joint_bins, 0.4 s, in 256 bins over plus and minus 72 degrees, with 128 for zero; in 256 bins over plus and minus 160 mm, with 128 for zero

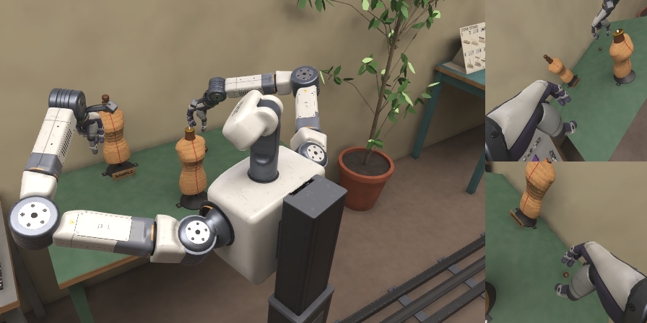R joints 119 50 -122 95 81 -51 49, 643 -273 1020, 0 0 -100, 100 3 0, 45, tips 14 17 124, 24 77 126, 6 77 126, -10 40 66, -22 39 59. L joints 118 53 -87 97 106 -76 8, 540 200 1203, 0 0 -100, -77 64 0, 41, tips 15 -19 124, 24 -75 126, 7 -75 125, -10 -41 66, -21 -39 60. Torso joints 662. Base. Camera -482 627 1889, 56 -58 -59, -71 -70 1

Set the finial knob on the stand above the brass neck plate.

110 124 128 106 124 138 129 120 128 128 128 128 128 128 128 128 128 128 128 128 128 128 128 128 128 128 128 128 128 128 110 128 128 128 128 128 128 128 128 128 128 128 128 128 128 128 128 128 128 128
